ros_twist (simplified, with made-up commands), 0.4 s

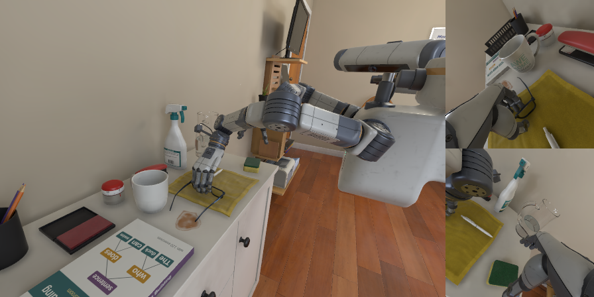R 439 55 143, 0 0 -100, 100 0 0, 96, tips 15 -12 123, 21 106 124, 4 106 125, -13 107 122, -28 104 102. L 501 324 28, 0 -2 -100, -4 -100 2, 24, tips 15 -26 124, 21 -65 125, 4 -65 125, -12 -65 122, -28 -67 109. Camera 145 854 396, 45 -83 -34, -87 -49 5

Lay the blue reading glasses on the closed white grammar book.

right_twist: {linear: {x: 0.000, y: 0.000, z: 0.000}, angular: {x: 0.00, y: 0.00, z: 0.00}}
right_gripper: {position: 0.096}
right_thumb: {thumb_x: 0.000, thumb_y: 0.000, thumb_z: 0.000}
right_index: {index_x: 0.000, index_y: 0.000, index_z: 0.000}
right_middle: {middle_x: 0.000, middle_y: 0.000, middle_z: 0.000}
right_ring: {ring_x: 0.000, ring_y: 0.000, ring_z: 0.000}
right_little: {little_x: 0.000, little_y: 0.000, little_z: 0.000}
left_twist: {linear: {x: 0.000, y: 0.000, z: -0.002}, angular: {x: 0.00, y: 0.00, z: 0.00}}
left_gripper: {position: 0.011}
left_thumb: {thumb_x: 0.000, thumb_y: -0.015, thumb_z: 0.000}
left_index: {index_x: 0.000, index_y: 0.016, index_z: 0.000}
left_middle: {middle_x: 0.000, middle_y: 0.016, middle_z: 0.000}
left_ring: {ring_x: 0.000, ring_y: 0.016, ring_z: 0.000}
left_little: {little_x: 0.000, little_y: 0.016, little_z: 0.000}
